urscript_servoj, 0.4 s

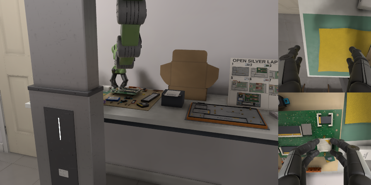R joints -30 25 25 53 134 129 75, 540 71 848, 0 1 -100, 1 100 1, 27, tips 18 -21 147, 18 23 147, -18 23 147, -18 -23 147. L joints 30 -24 76 66 105 165 167, 406 386 935, 0 0 -100, 5 -100 0, 126, tips 18 74 147, 18 -74 147, -18 -74 147, -18 74 147. Torso joints 715. Base. Camera -844 -563 1220, 91 32 -26, 33 -94 1
servoj([-0.5259, 0.4422, 0.4314, 0.9200, 2.3428, 2.2440, 1.3026]) # right
rq_move(200) # right
set_thumb([0.018, -0.021, 0.147]) # right
set_index([0.018, 0.023, 0.147]) # right
set_middle([-0.018, 0.023, 0.147]) # right
set_ring([-0.018, -0.023, 0.147]) # right
servoj([0.5262, -0.4130, 1.3342, 1.1471, 1.8289, 2.8811, 2.9203]) # left
rq_move(0) # left
set_thumb([0.018, 0.074, 0.147]) # left
set_index([0.018, -0.074, 0.147]) # left
set_middle([-0.018, -0.074, 0.147]) # left
set_ring([-0.018, 0.074, 0.147]) # left
set_torso([0.715])
set_base([0.000, 0.000, 0.0000])

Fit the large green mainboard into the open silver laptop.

servoj([-0.5271, 0.4383, 0.4820, 0.9165, 2.2881, 2.3233, 1.2508]) # right
rq_move(230) # right
set_thumb([0.018, 0.000, 0.138]) # right
set_index([0.018, -0.008, 0.133]) # right
set_middle([-0.018, -0.008, 0.133]) # right
set_ring([-0.018, 0.007, 0.134]) # right
servoj([0.5262, -0.4124, 1.3330, 1.1479, 1.8293, 2.8807, 2.9208]) # left
